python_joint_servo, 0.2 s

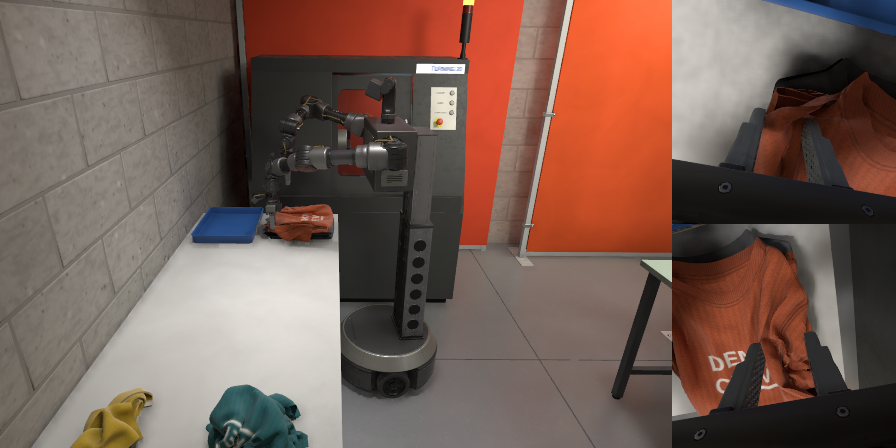R joints 109 33 -116 108 -71 10 -12, 510 -253 222, 0 0 -100, -9 -100 0, 38. L joints 86 -17 -124 44 -63 20 -28, 587 -31 72, 0 0 -100, -9 -100 0, 35. Torso joints 797. Base. Camera 477 2023 934, -9 -92 -39, -100 9 1
right.servo_j([1.897, 0.583, -2.016, 1.880, -1.241, 0.177, -0.209])
right.gripper.move(0.038)
left.servo_j([1.502, -0.298, -2.162, 0.770, -1.105, 0.349, -0.491])
left.gripper.move(0.035)
torso.move(0.797)
base.move(0.000, 0.000, 0.000)

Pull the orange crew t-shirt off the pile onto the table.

left.servo_j([1.502, -0.297, -2.164, 0.767, -1.105, 0.351, -0.493])
left.gripper.move(0.025)
